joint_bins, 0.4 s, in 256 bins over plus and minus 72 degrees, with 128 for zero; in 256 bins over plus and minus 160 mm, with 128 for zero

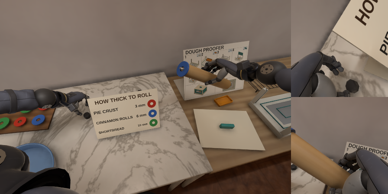R joints 97 39 -116 84 -46 14 173, 649 -80 239, -1 53 -84, 88 41 25, 41, tips 15 18 124, 22 74 125, 4 74 125, -13 75 121, -27 73 109. L joints 50 92 -88 110 45 -22 45, 420 452 68, 0 0 -100, -100 7 0, 43, tips 15 -18 124, 24 -76 126, 7 -76 126, -10 -40 66, -21 -39 60. Torso joints 812. Base. Camera 124 24 659, 61 20 -77, 31 -95 0

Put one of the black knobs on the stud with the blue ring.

128 128 128 128 128 128 128 71 128 128 128 128 128 128 128 128 128 128 128 128 128 128 128 123 122 124 122 107 133 147 114 128 128 128 128 128 128 128 128 128 128 128 128 128 128 128 128 128 128 128
